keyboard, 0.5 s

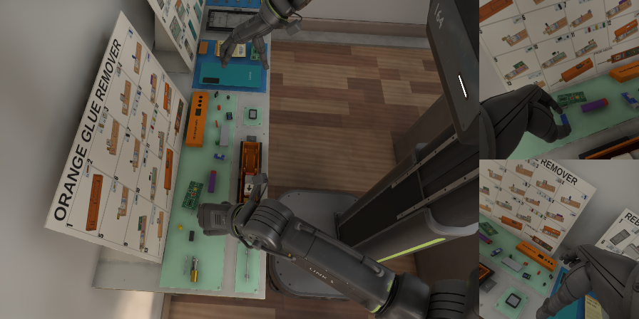R 25 543 524, -1 98 -21, -100 0 7, 81, tips 13 -10 103, 18 89 104, 3 90 105, -11 90 102, -24 88 86. L -41 659 211, -2 91 42, 100 0 5, 12, tips 13 -23 104, 13 -58 106, 5 -36 62, -9 -34 55, -18 -33 50. Base. Camera 687, 2 89 45, 100 -2 0

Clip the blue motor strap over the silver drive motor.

L> x7 thumb 0 -3 0 index 1 7 -1 middle 0 0 -1
